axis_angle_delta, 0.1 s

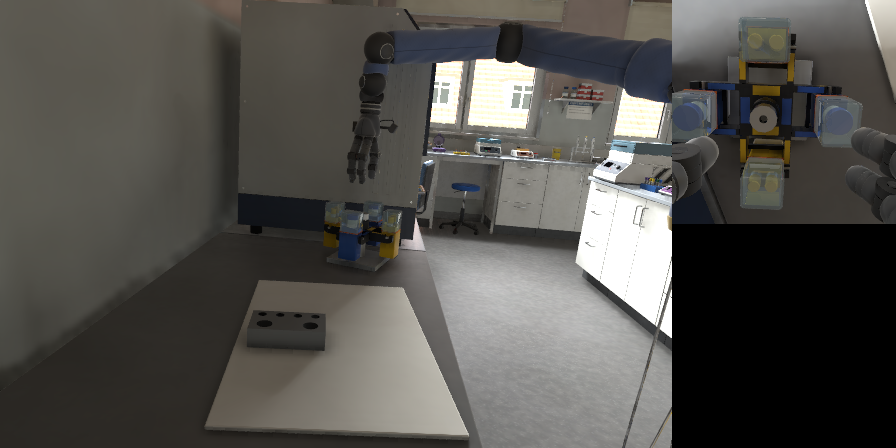R 767 -626 281, 1 2 -100, 46 89 2, 95, tips 0 -60 176, 15 58 178, -15 58 178. Base. Camera 934 781 463, -6 -97 -24, -100 5 7

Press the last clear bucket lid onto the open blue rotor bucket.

position: 2.4 5.5 0.6; rotation: 0.45 0.89 0.06 0.1; gripper: 9.6; thumb: 0.0 0.0 0.0; index: 0.0 0.0 0.0; middle: 0.0 0.0 0.0
base: 0.0 0.0 0.0
